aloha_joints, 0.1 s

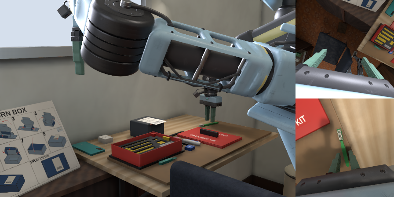R joints 98 66 -84 63 -92 77 -68, 516 -588 45, 0 0 -100, 91 -42 0, 25. L joints 133 49 -76 94 -76 115 -131, 490 296 376, 1 0 -100, 0 -100 0, 110. Torso joints 416. Base. Camera 3 867 438, 51 -84 -19, -86 -52 -1
[2.313, 0.857, -1.328, 1.639, -1.332, 2.013, -2.280, 1.00, 1.702, 1.147, -1.464, 1.098, -1.603, 1.349, -1.190, 0.23, 0.416, 0.000, 0.000, 0.000]

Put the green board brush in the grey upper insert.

[2.312, 0.858, -1.328, 1.639, -1.332, 2.013, -2.280, 1.00, 1.698, 1.145, -1.464, 1.097, -1.604, 1.344, -1.189, 0.23, 0.416, 0.000, 0.000, 0.000]
